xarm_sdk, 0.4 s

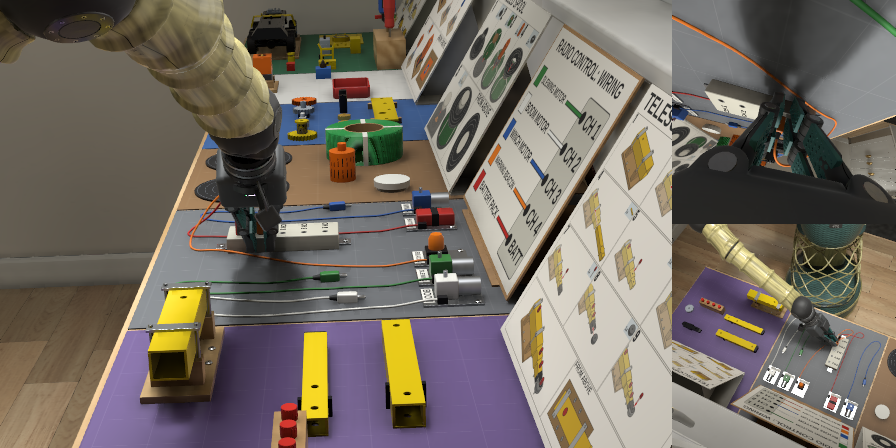R 758 -21 38, 24 57 -79, -92 38 0, 11. Camera 324 -1335 493, 36 88 -31, 92 -39 -4
arm.set_servo_cartesian([757.8, -21.1, 37.7, -179.9, 38.2, -112.5])
arm.set_gripper_position(82)

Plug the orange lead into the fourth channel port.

arm.set_servo_cartesian([757.0, -22.0, 38.5, -179.9, 38.3, -112.5])
arm.set_gripper_position(196)
